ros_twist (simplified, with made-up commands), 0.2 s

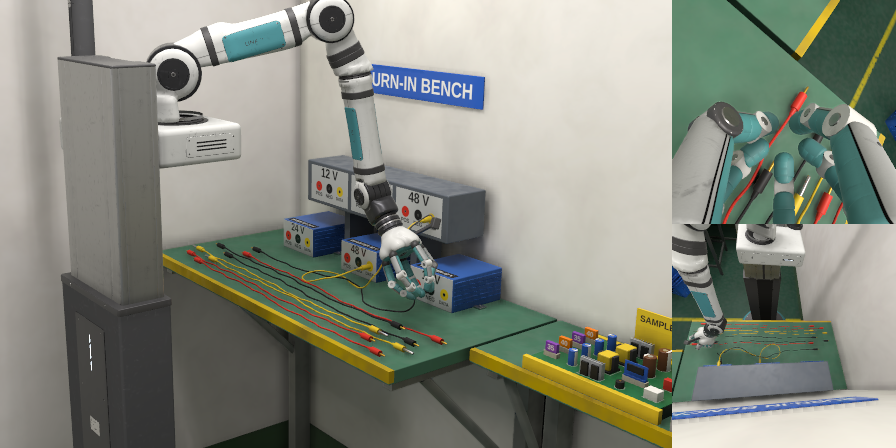R 462 -370 97, 4 -64 -77, -96 19 -20, 26, tips 0 -21 146, 20 -7 147, 12 17 146, -13 17 146, -20 -7 146. Base. Camera -895 -1759 752, 60 76 -25, 78 -62 1

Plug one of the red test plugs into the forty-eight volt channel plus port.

twist: {linear: {x: -0.030, y: -0.037, z: -0.073}, angular: {x: -0.01, y: 0.02, z: -0.37}}
gripper: {position: 0.026}
thumb: {thumb_x: 0.000, thumb_y: 0.000, thumb_z: 0.000}
index: {index_x: 0.000, index_y: 0.000, index_z: 0.000}
middle: {middle_x: 0.000, middle_y: 0.000, middle_z: 0.000}
ring: {ring_x: 0.000, ring_y: 0.000, ring_z: 0.000}
little: {little_x: 0.000, little_y: 0.000, little_z: 0.000}
cmd_vel: {linear: {x: 0.000, y: 0.000}, angular: {z: 0.00}}
